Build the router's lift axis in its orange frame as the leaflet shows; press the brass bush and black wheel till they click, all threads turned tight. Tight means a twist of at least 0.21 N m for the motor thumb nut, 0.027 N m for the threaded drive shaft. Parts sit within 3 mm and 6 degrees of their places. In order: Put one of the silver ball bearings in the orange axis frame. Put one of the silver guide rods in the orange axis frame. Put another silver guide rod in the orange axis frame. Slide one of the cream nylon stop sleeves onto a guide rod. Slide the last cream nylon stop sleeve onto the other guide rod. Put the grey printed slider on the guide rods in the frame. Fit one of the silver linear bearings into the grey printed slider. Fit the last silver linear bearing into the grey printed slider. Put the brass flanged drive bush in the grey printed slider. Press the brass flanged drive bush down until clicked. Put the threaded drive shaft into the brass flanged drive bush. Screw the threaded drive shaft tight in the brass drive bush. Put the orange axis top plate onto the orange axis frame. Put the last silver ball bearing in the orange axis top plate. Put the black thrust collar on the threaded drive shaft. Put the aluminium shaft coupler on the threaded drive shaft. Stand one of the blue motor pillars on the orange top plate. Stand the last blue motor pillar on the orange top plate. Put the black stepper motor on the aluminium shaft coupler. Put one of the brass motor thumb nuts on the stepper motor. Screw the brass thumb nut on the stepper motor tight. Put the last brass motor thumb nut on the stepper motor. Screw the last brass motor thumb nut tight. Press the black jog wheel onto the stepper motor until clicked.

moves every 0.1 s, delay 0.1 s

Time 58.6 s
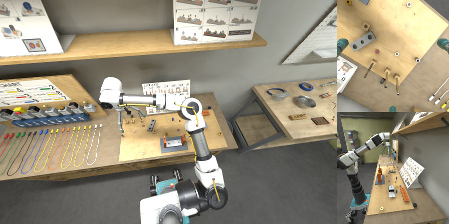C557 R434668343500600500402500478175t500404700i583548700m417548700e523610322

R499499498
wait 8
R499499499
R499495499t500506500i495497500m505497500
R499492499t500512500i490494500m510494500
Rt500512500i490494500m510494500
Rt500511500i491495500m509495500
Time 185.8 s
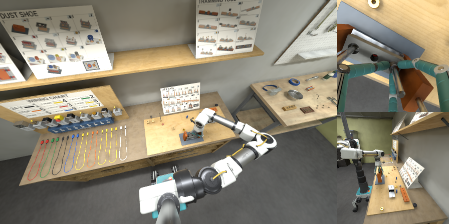C557 R563750349509600504597491520016t500487698i514509699m488508699e629659298

Rt500497500i502501500m498502500
Rt500498500m498501500
Rt500497500m497501500
hold
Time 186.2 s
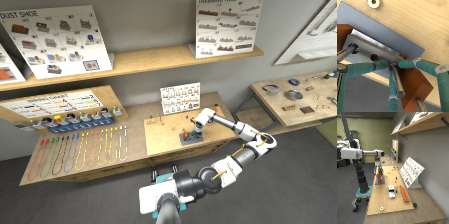C557 R563750349509600504597491520022t500484698i515510699m486509699e629659298

R499498499m498501500
R499489499t500499501i501500500
R499476499
R499458499
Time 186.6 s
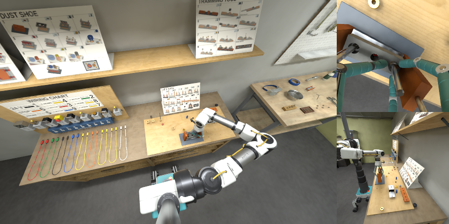C557 R563748349509600504597491520026t500481699i516510699m483510699e629659298

R499443499t500499500
R494434501
R488432505
R474438512499507500500e484482527
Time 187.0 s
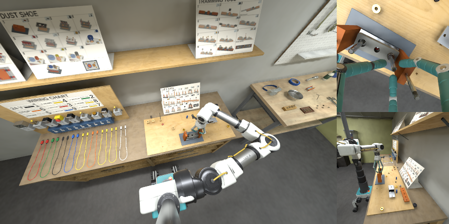C557 R562730349508600505598491520027t500480699i517510699m483510699e630657297

R459448520499516501500
R443465528499524501500
R433482534499529501500
R427496537500531501500
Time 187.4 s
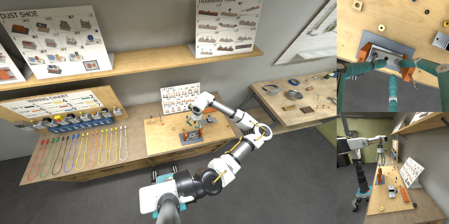C557 R548714357508600502600492502027t500480699i517510699m483510699e621651310

R425504538500532502500
R424508538501531502500e439495550
R424509538501531502500
R424509538502530502500
